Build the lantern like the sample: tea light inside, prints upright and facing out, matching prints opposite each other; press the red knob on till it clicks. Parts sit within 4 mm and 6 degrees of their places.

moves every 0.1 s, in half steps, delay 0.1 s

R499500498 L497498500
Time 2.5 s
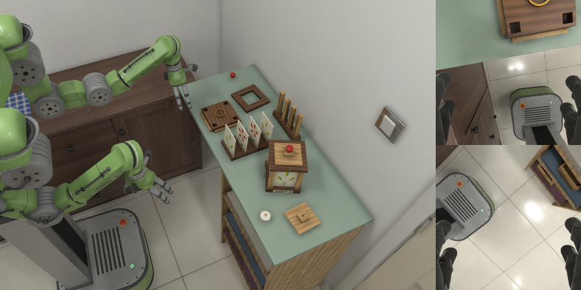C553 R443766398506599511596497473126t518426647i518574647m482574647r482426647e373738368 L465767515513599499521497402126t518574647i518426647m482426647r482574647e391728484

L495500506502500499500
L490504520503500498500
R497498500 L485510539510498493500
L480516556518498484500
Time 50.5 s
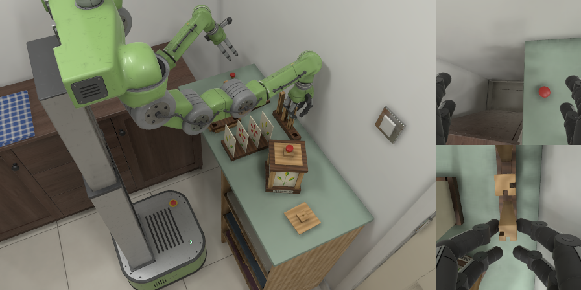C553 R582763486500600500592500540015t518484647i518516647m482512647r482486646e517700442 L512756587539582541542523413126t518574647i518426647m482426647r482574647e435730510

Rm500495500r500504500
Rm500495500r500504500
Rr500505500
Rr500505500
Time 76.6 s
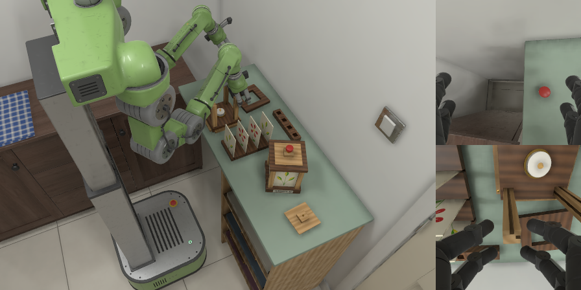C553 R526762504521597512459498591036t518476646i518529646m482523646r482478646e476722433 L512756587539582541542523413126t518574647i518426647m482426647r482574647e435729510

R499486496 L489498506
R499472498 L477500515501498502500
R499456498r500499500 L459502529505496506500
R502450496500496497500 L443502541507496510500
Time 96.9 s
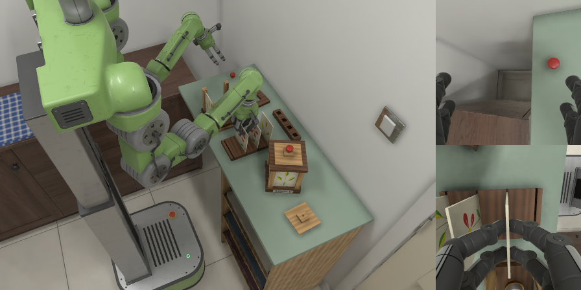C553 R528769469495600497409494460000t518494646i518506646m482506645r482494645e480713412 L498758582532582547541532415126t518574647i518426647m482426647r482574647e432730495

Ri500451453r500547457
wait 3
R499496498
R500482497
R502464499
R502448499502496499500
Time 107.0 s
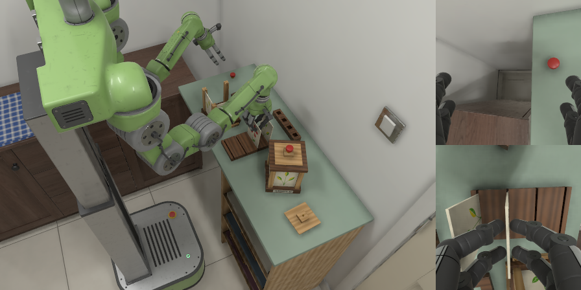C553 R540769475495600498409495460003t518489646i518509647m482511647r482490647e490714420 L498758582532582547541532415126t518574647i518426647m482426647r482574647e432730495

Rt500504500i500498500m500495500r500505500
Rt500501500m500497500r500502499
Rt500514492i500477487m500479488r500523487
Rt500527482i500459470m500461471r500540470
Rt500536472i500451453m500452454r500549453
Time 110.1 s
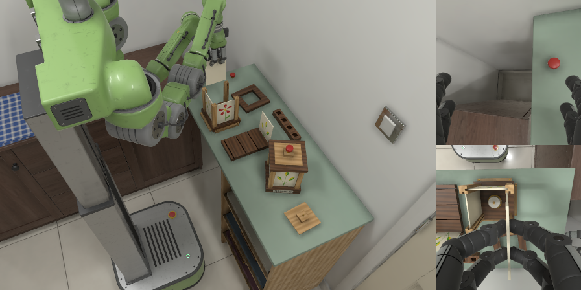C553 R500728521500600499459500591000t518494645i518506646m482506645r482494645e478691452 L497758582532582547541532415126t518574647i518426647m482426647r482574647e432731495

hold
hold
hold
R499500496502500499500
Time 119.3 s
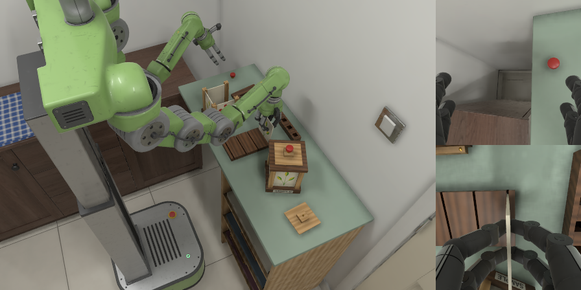C553 R552776480495600498591505540000t518495645i518506646m482507645r482495645e500717427 L498758582532582547541532415126t518574647i518426647m482426647r482574647e433733495

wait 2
R499496498
R500482497
R500464497
R500448500500496500500
R497440500500486500500
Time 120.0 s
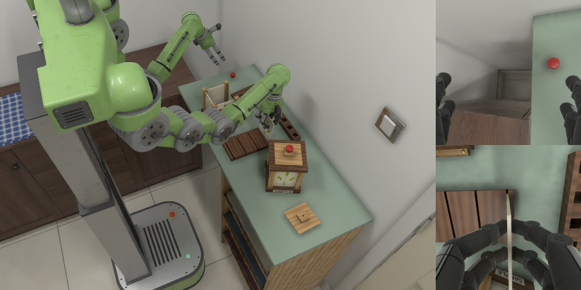C553 R553772480495600498591505541000t518495645i518507646m482506645r482495645e500716427 L498758582532582547541532415126t518574647i518426647m482426647r482574647e433733495

R494434505500464500500
R487438510500444500500
R485444514502432499500
R483454513502428499500
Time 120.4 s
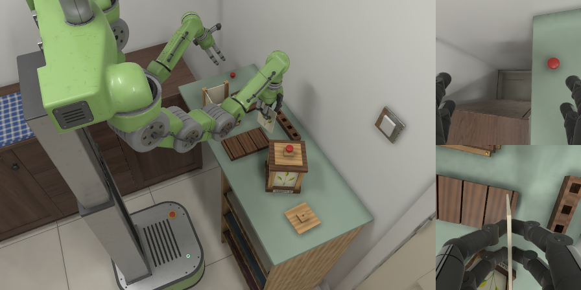C553 R551759482497600497576504565000t518495645i518507646m482506645r482495645e501713429 L498757582532582547541532415126t518574647i518426647m482426647r482574647e433733495

R479460516500426500500
R476462518500426500500
R475464520500428500500
R472468519501428502500
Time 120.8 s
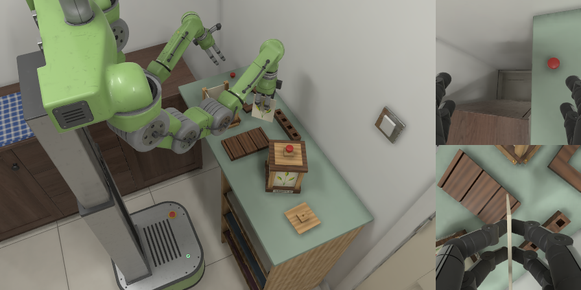C553 R547751486499600497534504594000t518495645i518507646m482506645r482495645e499710432 L498757582532582547541532415126t518574647i518426647m482426647r482574647e433733495

R471468522503428500500
R471470522503426500500
R470472523500428500500e487470513 Le501502502
R470472523500428500500e487468513 Le502504503
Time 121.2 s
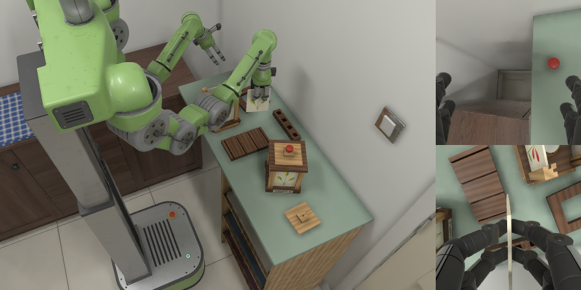C553 R542745491501600497482503598000t518495645i518507646m482506645r482495645e496707435 L498758582532582547541532415126t518574647i518426647m482426647r482574647e433733495

R468474524501428502500
R467476526501428502500
R467478526503428500500
R468478524503428500500
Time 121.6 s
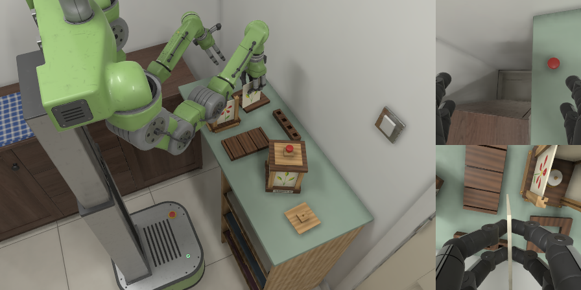C553 R536740497501600498436502577000t518495645i518507646m482506645r482495645e493701437 L498758582532582547541532415126t518574647i518426647m482426647r482574647e433733495

R467478523501428502500
R467476526501428502500
R467478526501428502500
R468480524501428502500
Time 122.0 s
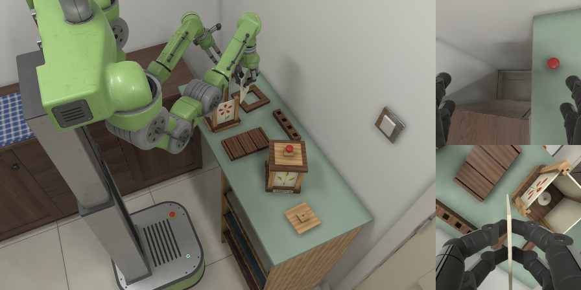C553 R529736503501600499407501535000t518495645i518507646m482506645r482495645e490697440 L498757582532582547541532415126t518574647i518426647m482426647r482574647e433733495

R467480526501428502500t500535473i500452455m500453456r500545459
R465482527503428500500
R459488532503430500500
R456498534500436500500
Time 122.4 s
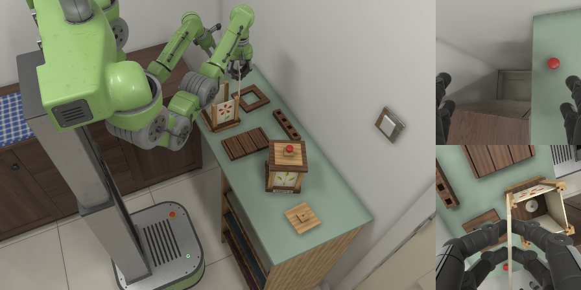C553 R522733510500600500401500485000t518495645i518507646m482506645r482495645e487692443 L498758582532582547541532415126t518574647i518426647m482426647r482574647e433733495

R465512527500458500500
R483524513500480500500
R494520502
R498506497
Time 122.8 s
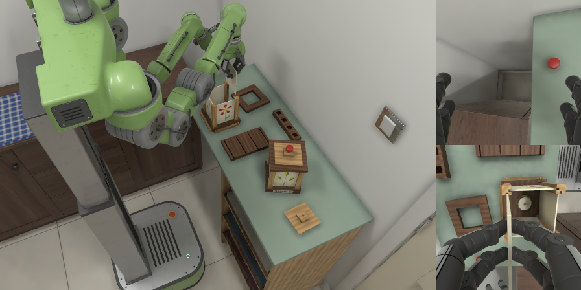C553 R517736515500600500409500459000t518495645i518507646m482506645r482495645e485691446 L497758582532582547541532415126t518574647i518426647m482426647r482574647e433733495

hold
hold
R500500497500500500500
R503504498498498501500
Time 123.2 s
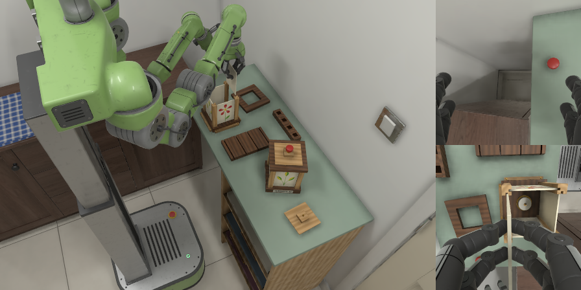C553 R517737515500600500409500459000t518495645i518507646m482506645r482495645e484691446 L498757582532582547541532415126t518574647i518426647m482426647r482574647e433733495

R503506498
R500508497
R500510497
R499512496
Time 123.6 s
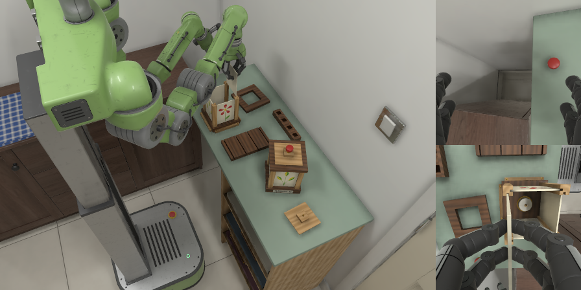C553 R517738515499600499409499459000t518495645i518507646m482506645r482495645e485691447 L498758582532582547541532415126t518574647i518426647m482426647r482574647e433733495

R498512494
R496512495
R498508497
hold
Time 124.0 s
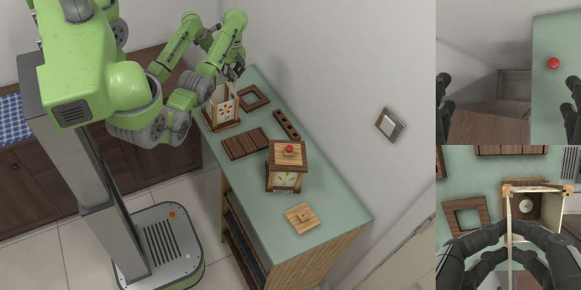C553 R517741515499600499409499459000t518495645i518507646m482506645r482495645e485693446 L498757582532582547541532415126t518574647i518426647m482426647r482574647e433733495

hold
hold
R499510496 Le504510505
R499528496
R499548496
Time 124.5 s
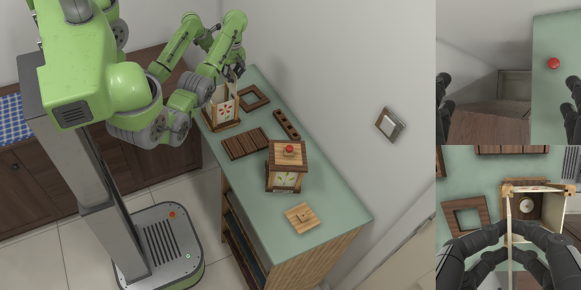C553 R517743515499600499409499459000t518495645i518507646m482506645r482495645e485694446 L498758582532582547541532415126t518574647i518426647m482426647r482574647e433734496

R499558498
R498568497
R498568497
R499568496
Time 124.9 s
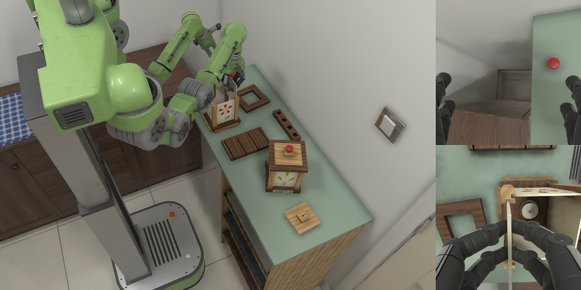C553 R517756515499600499409499459000t518495645i518507646m482506645r482495645e485700446 L498757582532582547541532415126t518574647i518426647m482426647r482574647e433735496

R498564494
R498548497
R498534497
R498522497
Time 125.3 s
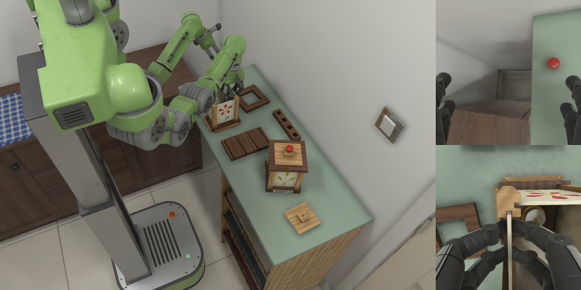C553 R517768515499600499409499459000t518495645i518507646m482506645r482495645e484705445 L498757582532582547541532415126t518574647i518426647m482426647r482574647e433735496

R499516496
R500508497
hold
hold
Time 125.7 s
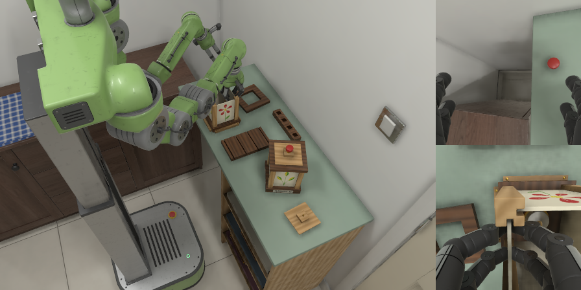C553 R517771515499600499409499459000t518495645i518507646m482506645r482495645e484706445 L498757582532582547541532415126t518574647i518426647m482426647r482574647e433735496

hold
Lt500502499i500498499m500498499r500502499
Lt500509496i500491496m500491496r500509496
Lt500518488i500481489m500481489r500519489
Lt500523484i500476485m500476485r500524485
Lt500520484i500480485m500480485r500520485
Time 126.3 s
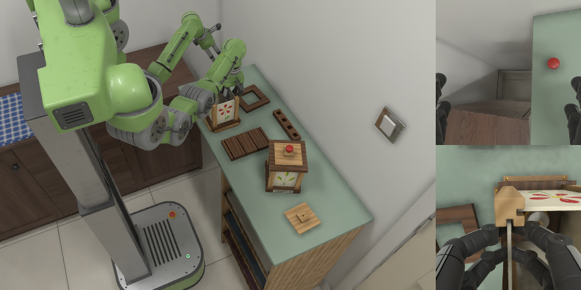C553 R517771515499600499409499459000t518495645i518507646m482506645r482495645e484706445 L498757582532582547541532415126t518583642i518418643m482418643r482582643e433735496

Rt500534474r500545460 Lt500511490
Lt500503496i500494495m500494495r500506495
Ri500453455
Rt500533474i500454455m500454456r500544460
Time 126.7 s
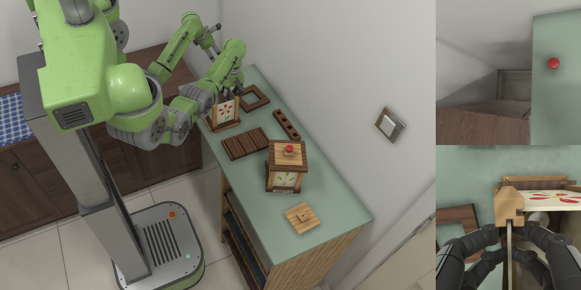C553 R517771515499600499409499459000t518495645i518507646m482506645r482495645e484706445 L498757582532582547541532415126t518601627i518400630m482400630r482600630e433735496

Rt500518489i500472482m500472482r500526484 Lt500495505i500508505m500508505r500492505
Rt500499500i500501501m500501500r500499500 Lt500489510i500514509m500514509r500486509
Rt500498500i500502501m500502500r500498500 Lt500488510
Rt500497500i500503500m500503500r500498500 Li500512507m500512507r500488507
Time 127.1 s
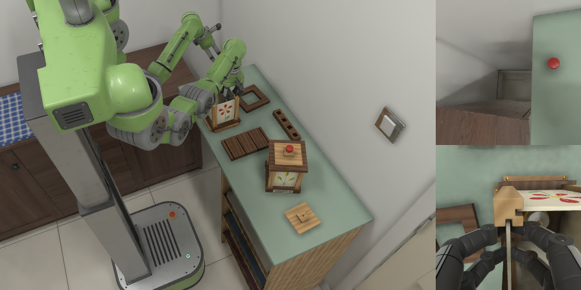C553 R517771515499600499409499459000t518493646i518508646m482508646r482493646e484706445 L498757582532582547541532415126t518594634i518407635m482407635r482593635e433734496

R498500497m500502500r500498500 Lt500493504i500503502m500503502r500497502
Rt500498500i500502500m500502500r500498500 Lt500499501
Rt500494500i500506500m500506500r500493500 Lt500490504i500514506m500514506r500486506
Rt500494501m500506501 Lt500499500i500502501m500502501r500498501
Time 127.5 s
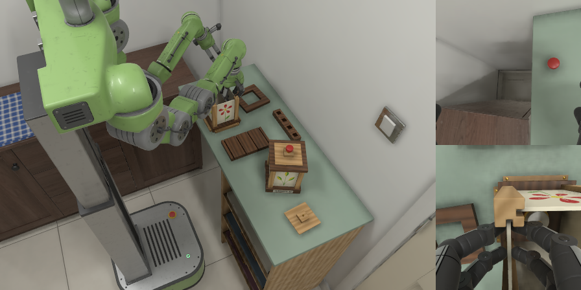C553 R517771515499600499409499459004t518490646i518510646m482510646r482490646e484706445 L498758582532582547541532415126t518587639i518413638m482413638r482587638e433735496

Rt500495501r500494501 Lt500493503i500511505m500511505r500489505
Rr500497501 Lt500483507i500527508m500527508r500473508
Lt500503499i500496499m500496499r500504499
Lt500502500i500494499m500494499r500506499
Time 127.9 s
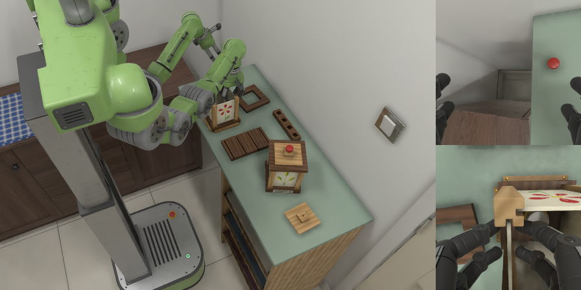C553 R517771515499600499409499459014t518485646i518515646m482516647r482484647e484706445 L498757582532582547541532415125t518573645i518432646m482432646r482568646e433735496

Lt500511496i500483494m500483494r500517494
hold
hold
hold
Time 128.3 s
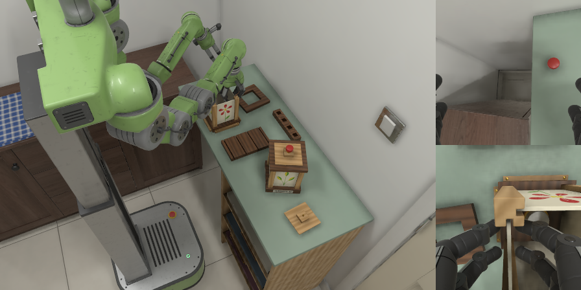C553 R517771515499600499409499459015t518484646i518516646m482516647r482484647e484706445 L498758582532582547541532415126t518583641i518417641m482417641r482583642e433735496

hold
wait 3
R499490496
R499476496
R498460497 L504500492
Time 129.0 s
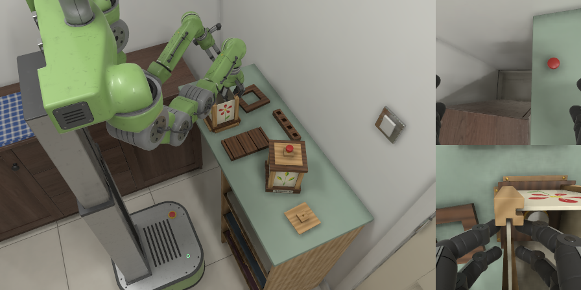C553 R517770515499600499409499459015t518484646i518516646m482516647r482484647e484706445 L498758582532582547541532415126t518584641i518416641m482416641r482584641e433735496

R499450498 L512506483
R498446497 L527516469495498504500
R499444496 L543526454489498509500
R500448487 L557532443483496513500
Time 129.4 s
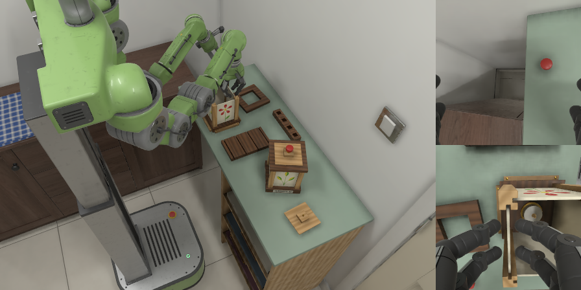C553 R517760515499600500409499459015t518484646i518516646m482516647r482484647e484704445 L502760578531584545542531415126t518584641i518416641m482416641r482584641e434735495

R500452474503500498500 L564540436479494516500
R500464447510500493500 L567540433475492517500
R497480421519500485500 L566540432473492518500
R497494401525502480500 L566538432474492515500
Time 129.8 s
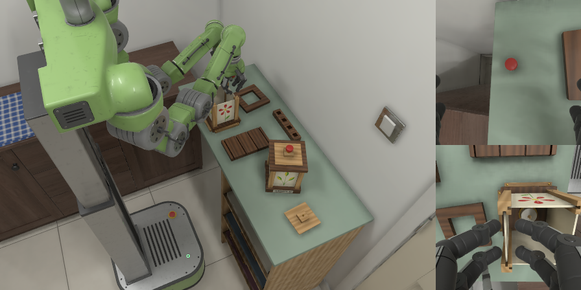C553 R518752508503600504409505459015t518484646i518516646m482516647r482484647e483705440 L515769565519593532543522412126t518584641i518416641m482416641r482584641e443731497

R497502394529504478500 L566540432473490514500
R497504394529504478500 L566540432473490514500
R499506397527504479500 L566540434471490512500
R500506402525504480500 L564542438473490511500
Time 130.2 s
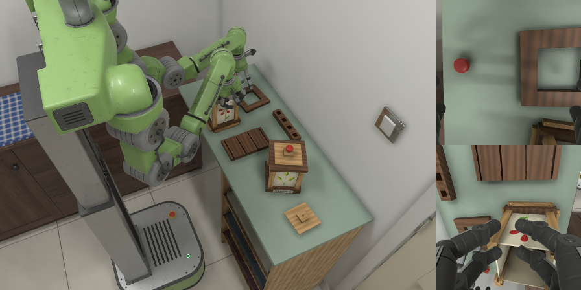C553 R518752488518595525411527464015t518484646i518516646m482516647r482484647e473723415 L528778551506599515547511412126t518584641i518416641m482416641r482584641e457724501

R498508403525506480500 L560540444476490508500
R498506418519506485500 L548530451484492505500
R498504438510504493500e467528444 L532520463e525478503
R499500463502502496500 L516512478497500500500
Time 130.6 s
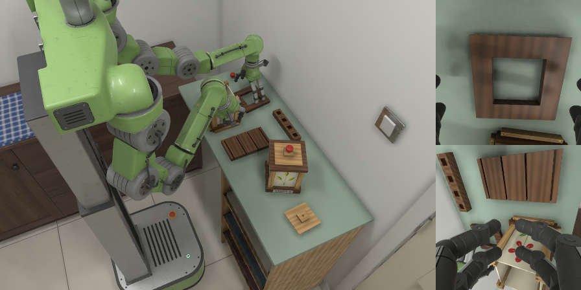C553 R518753471530587538413542473015t518484646i518516646m482516647r482484647e461733392 L540786540499600501552501415126t518584641i518416641m482416641r482584641e471714504

R498500484
L502498499
R498500501500500500500
hold
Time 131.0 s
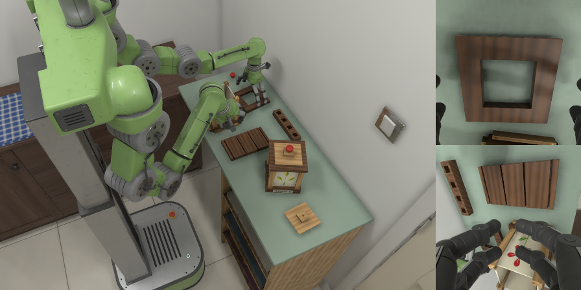C553 R518753468531587538414543473015t518484646i518516646m482516647r482484647e458735389 L541787538500600500552500415126t518584641i518416641m482416641r482584641e473713503

hold
hold
hold
R497500500 L498498497
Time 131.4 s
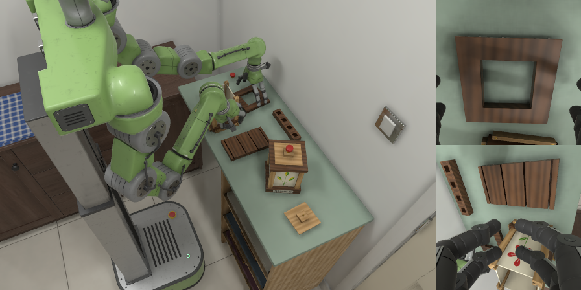C553 R518753468531587539414543473015t518484646i518516646m482516647r482484647e458735389 L541787538500600500552500415126t518584641i518416641m482416641r482584641e473713503

hold
hold
hold
L496512498
L496526498
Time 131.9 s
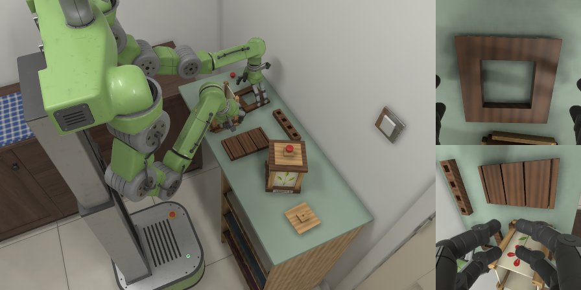C553 R518753468531587539414543473015t518484646i518516646m482516647r482484647e458735389 L541787538500600500552500415126t518584641i518416641m482416641r482584641e473713503

L496532498502500499500
L497528500
L496520498
hold
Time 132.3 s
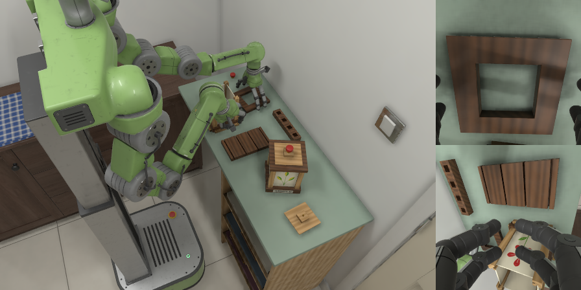C553 R518753468531587539414543473015t518484646i518516646m482516647r482484647e458735389 L541793538500600500552500415126t518584641i518416641m482416641r482584641e473714503

hold
hold
Lt500492504i500505503m500505503r500495503
hold
Lt500494504i500505503m500505503r500495503
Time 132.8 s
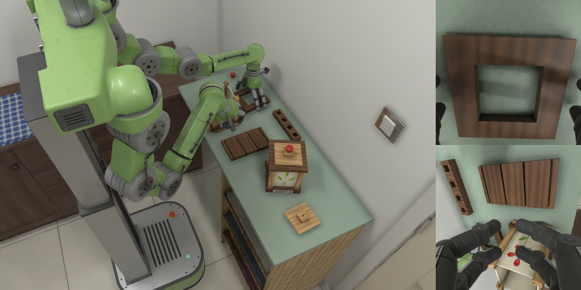C553 R518753468531587539414543473015t518484646i518516646m482516647r482484647e458735389 L541794538500600501552500415126t518583642i518417641m482417641r482583641e473714503

Li500505503m500505503r500495503
Li500505503m500505503r500495503
Lt500498501i500505502m500505502r500495502
Lt500497501i500505501m500505501r500495501
